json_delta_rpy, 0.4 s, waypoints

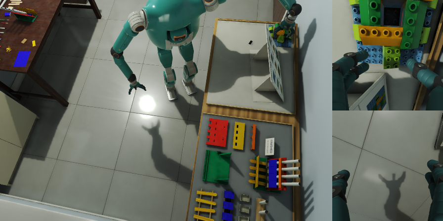R 72 -418 339, 0 -1 -100, 1 100 -1, 126, tips 0 -75 146, 12 74 147, -12 74 147. L 300 695 858, -1 -2 -100, 47 88 -3, 64, tips 0 41 145, 12 -40 147, -12 -40 146. Base. Camera 1244 -280 2304, -42 3 -91, 28 95 -10

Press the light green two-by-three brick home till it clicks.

{"right": {"position": {"x": -0.5, "y": -0.3, "z": -0.2}, "rotation": {"roll": 0.4, "pitch": 0.0, "yaw": 0.4}, "index": {"index_x": 0.0, "index_y": -0.1, "index_z": 0.0}, "middle": {"middle_x": 0.0, "middle_y": -0.1, "middle_z": 0.0}}, "left": {"position": {"x": -20.3, "y": -19.0, "z": 6.0}, "rotation": {"roll": -2.5, "pitch": 1.1, "yaw": 0.0}, "thumb": {"thumb_x": 0.0, "thumb_y": 0.2, "thumb_z": 0.4}, "index": {"index_x": 0.0, "index_y": -0.3, "index_z": 0.0}, "middle": {"middle_x": 0.0, "middle_y": -0.3, "middle_z": 0.0}}, "base": {"forward": -0.1, "left": 0.8, "turn_left": 0.0}}
